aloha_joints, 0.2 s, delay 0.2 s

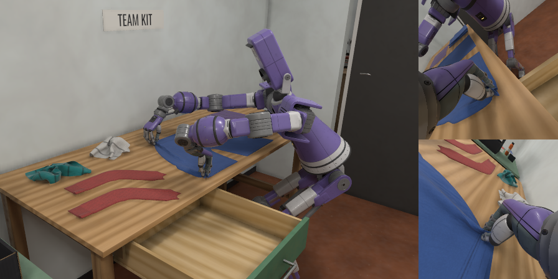R joints 112 29 -63 56 80 -64 -20, 719 -164 816, 0 0 -100, 77 64 0, 2, tips 16 30 124, 21 47 125, 5 48 125, -13 47 122. L joints -41 140 62 72 140 -92 -118, 517 220 817, 0 0 -100, 77 64 0, 0, tips 16 -42 124, 25 -55 126, 4 -54 124, -13 -50 122. Torso joints 265. Base. Camera 746 1601 1491, -17 -92 -35, -99 17 3
[-0.707, 2.436, 1.075, 1.248, 2.442, -1.599, -2.057, 0.00, 0.016, -0.042, 0.124, 0.025, -0.055, 0.126, 0.004, -0.054, 0.124, -0.013, -0.050, 0.122, 1.960, 0.514, -1.107, 0.976, 1.405, -1.113, -0.348, 0.02, 0.016, 0.030, 0.124, 0.021, 0.047, 0.125, 0.005, 0.048, 0.125, -0.013, 0.047, 0.122, 0.265, 0.000, 0.000, 0.000]

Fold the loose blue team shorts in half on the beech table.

[-0.635, 2.418, 1.087, 1.290, 2.462, -1.644, -2.002, 0.00, 0.019, -0.075, 0.106, 0.020, -0.034, 0.116, 0.005, -0.046, 0.121, -0.013, -0.050, 0.121, 1.975, 0.522, -1.100, 0.990, 1.406, -1.138, -0.339, 0.00, 0.019, 0.065, 0.109, 0.018, 0.028, 0.114, 0.005, 0.038, 0.119, -0.013, 0.047, 0.122, 0.265, 0.000, 0.000, 0.000]
